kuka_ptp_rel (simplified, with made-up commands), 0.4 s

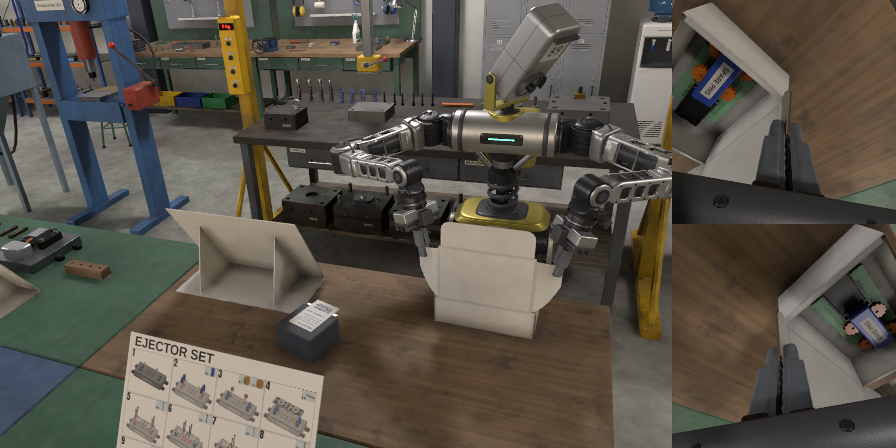R joints 82 44 -77 104 -94 82 2, 470 -130 197, 14 25 -96, -84 54 1, 2. L joints 83 53 -79 103 -89 80 -9, 473 190 195, 14 -25 -96, 86 52 -1, 2. Torso joints 479. Base. Camera 1690 191 939, -81 -37 -46, -38 92 -8

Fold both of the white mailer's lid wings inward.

R: PTP_REL {A1 0.91, A2 -2.26, A3 -1.43, A4 6.49, A5 -7.41, A6 2.54, A7 31.15}
R: GRIP(0.2)
L: PTP_REL {A1 1.98, A2 -0.47, A3 -2.73, A4 8.36, A5 -7.36, A6 0.10, A7 32.15}
L: GRIP(0.1)
